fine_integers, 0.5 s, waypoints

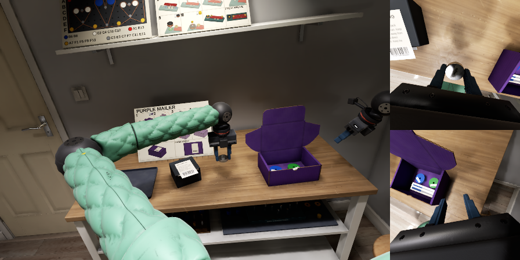R 801 -245 170, 38 37 -85, 63 -78 -6, 40. L 760 245 133, 3 1 -100, 14 -99 0, 41. Base. Camera -25 245 675, 88 12 -45, 8 -99 -11
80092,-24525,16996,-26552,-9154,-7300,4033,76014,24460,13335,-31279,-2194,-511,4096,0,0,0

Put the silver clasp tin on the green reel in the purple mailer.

80077,-24644,16972,-26542,-9154,-7319,4033,79590,4446,13369,-31288,-2197,-691,3109,1,-3,-2
